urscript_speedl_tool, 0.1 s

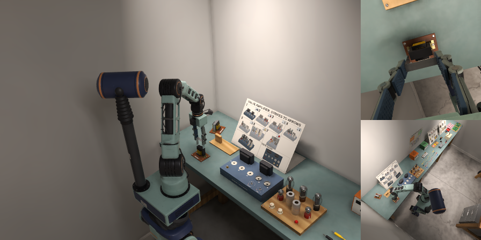R -17 1293 1719, 0 100 1, 62 1 -79, 57. Base. Camera 1420, -6 55 83, 99 10 0

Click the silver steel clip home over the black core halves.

speedl(in_tool([-0.001, -0.001, 0.024, 0.00, 0.00, 0.00]), a=5)
rq_move(167)
set_base([0.000, 0.000, 0.00])
